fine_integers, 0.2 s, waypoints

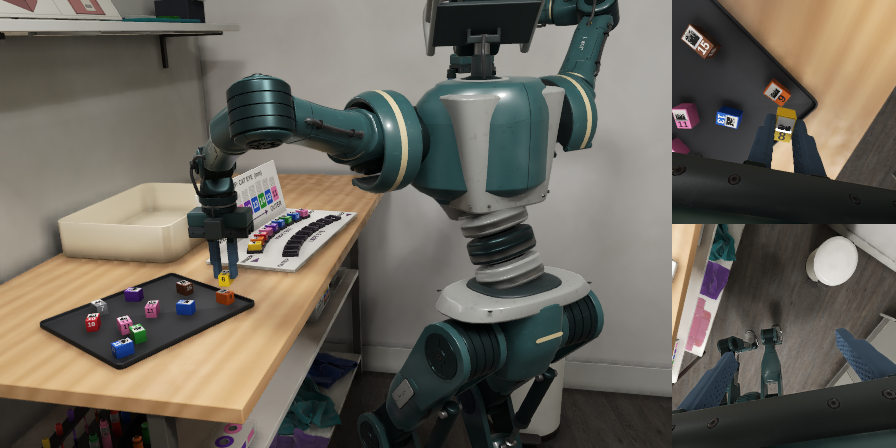R 415 -296 1136, 0 0 -100, 0 -100 0, 110. L 176 475 897, 0 0 -100, -59 -81 0, 19. Base. Camera -886 776 1314, 85 -43 -29, -46 -89 -4
41547,-29625,113595,-31415,-4,-14,11000,17616,47477,89695,29838,-9697,9,1936,0,0,0

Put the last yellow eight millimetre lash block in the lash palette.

41596,-29613,113568,-31417,-5,-5,11000,25528,38851,89695,30996,-5024,-75,1636,2,-3,-1
